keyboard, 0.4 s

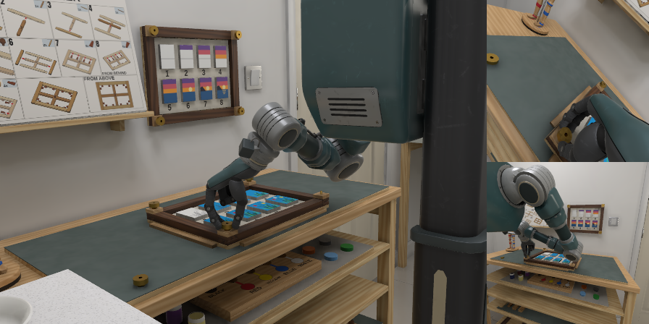R -44 293 874, 0 100 0, -92 0 40, 17, tips 13 30 124, 24 61 125, 6 63 125, -10 41 58, -21 41 52. Base. Camera 357, -1 19 98, 100 4 0

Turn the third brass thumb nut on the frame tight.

> e11 x15
